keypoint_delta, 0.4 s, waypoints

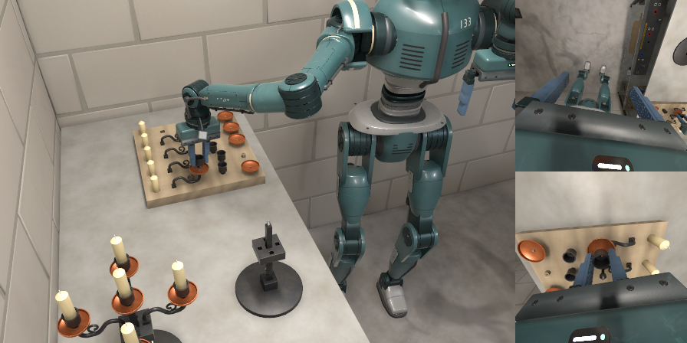R -180 810 1055, -7 100 -2, -89 -7 -45, 27. L 477 523 849, 0 100 0, -99 0 -10, 110. Base. Camera 1780, -1 63 78, 100 2 0

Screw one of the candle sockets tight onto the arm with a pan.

R499506500476497488525501513 B500500500
